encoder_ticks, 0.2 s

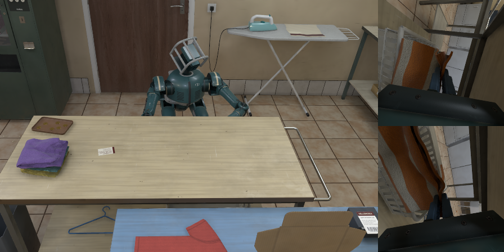R joints 75 23 -75 88 14 -76 -15, 678 -102 665, 90 -13 -41, 40 -8 91, 7. L joints 77 25 -76 79 -164 63 -27, 723 133 664, 92 8 -39, 40 -7 91, 7. Torso joints 5. Base. Camera 2220 -506 2050, -78 19 -59, 22 98 3
2905,2305,1195,3049,2202,1183,1879,7,2921,2330,1189,2947,187,2761,1745,7,5,0,0,2048

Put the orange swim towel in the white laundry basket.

2905,2305,1194,3049,2201,1183,1878,0,2921,2330,1189,2948,186,2761,1747,6,5,59,-13,2048
